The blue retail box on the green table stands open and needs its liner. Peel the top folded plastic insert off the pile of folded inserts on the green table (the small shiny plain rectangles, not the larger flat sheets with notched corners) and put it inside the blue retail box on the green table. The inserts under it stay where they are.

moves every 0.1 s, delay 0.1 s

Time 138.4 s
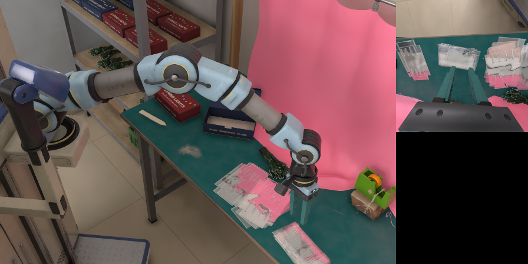C542 R572738418507599489448513584035e493630449

R494524508
R495516507
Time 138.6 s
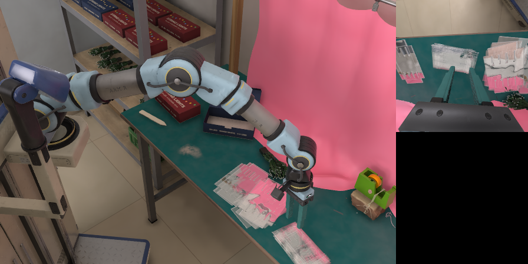C542 R571744420507599489448513584035e494632450

R495510506
R497504503
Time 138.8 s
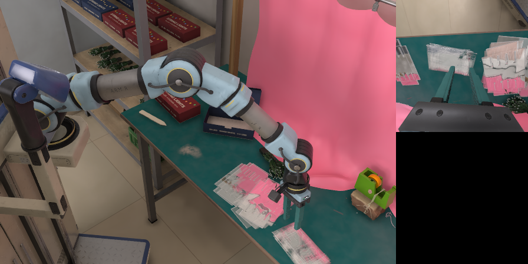C542 R570746422507599489448513584035e494633451

R499501501
hold
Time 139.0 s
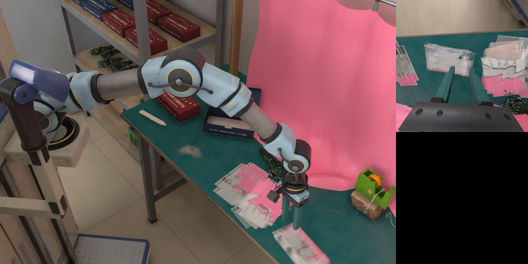C542 R570747422507599489448513584035e494633451

hold
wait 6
R499505500500501500500
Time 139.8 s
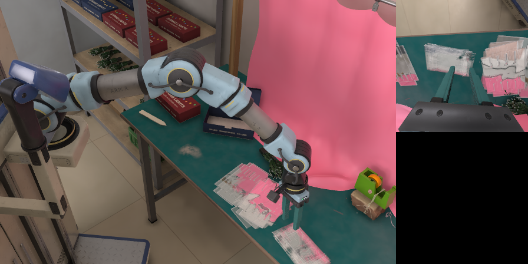C542 R570747422507599489448513584035e494633451

R500513501
R500518501500501500500
